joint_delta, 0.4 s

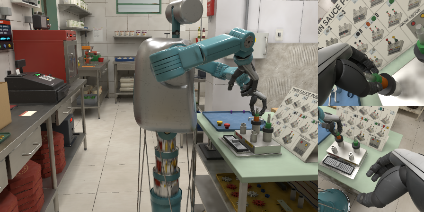R joints 96 107 -73 134 -63 77 -145, 258 -323 334, -35 43 -83, 94 13 -33, 40, tips 15 19 125, 21 74 125, 4 74 125. L joints 73 12 -85 103 33 -98 93, 459 -3 156, -1 0 -100, -99 -13 1, 18, tips 15 -30 125, 24 -62 125, 6 -63 125. Torso joints 404. Base. Camera -53 -1414 529, 1 97 -23, 100 -1 0

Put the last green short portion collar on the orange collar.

R500500500500500500500499t500500500i500499500m500500499 L500500500500500500500505t500503500i500497500m500497500 B500500500
